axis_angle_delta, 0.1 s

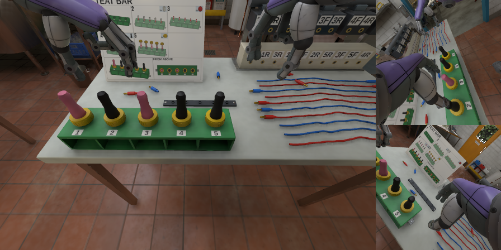R 465 -151 1036, 0 0 -100, 93 37 0, 59, tips 15 10 124, 24 84 125, 6 84 125, -10 40 66. L 455 160 1023, 0 1 -100, -25 97 1, 72, tips 15 -3 124, 23 -90 125, 6 -91 125, -10 -40 66. Base. Head 0 50. Camera 197 0 1171, 64 0 -77, 0 -100 0

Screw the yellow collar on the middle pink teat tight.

right position: 0.0 0.0 0.0; gripper: 6.0; thumb: 0.0 0.0 0.0; middle: 0.0 0.0 0.0; ring: -0.1 0.1 0.0
left position: -0.3 1.3 0.7; rotation: 0.00 0.01 1.00 13.3; gripper: 7.2; thumb: 0.0 0.0 0.0; index: 0.0 0.0 0.0; middle: 0.0 0.0 0.0; ring: 0.0 -0.1 0.0
base: 0.0 0.0 0.0
